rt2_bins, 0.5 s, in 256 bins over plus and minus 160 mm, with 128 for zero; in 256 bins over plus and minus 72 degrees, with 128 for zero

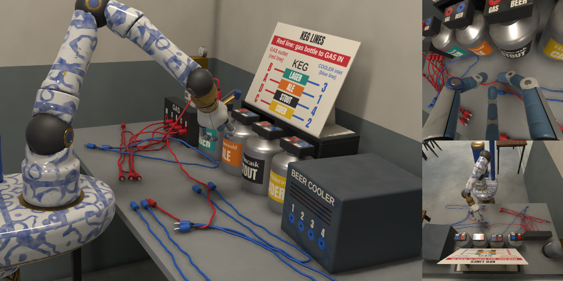R 565 43 960, 53 41 -74, -29 -74 -61, 23, tips 0 -19 147, 17 9 147, -17 9 147. Base. Camera -212 -1285 1478, 46 82 -33, 88 -47 6

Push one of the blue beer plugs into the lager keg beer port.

0 131 131 104 87 129 208 215 128 128 128 128 128 128 128 128 128 128 128 128
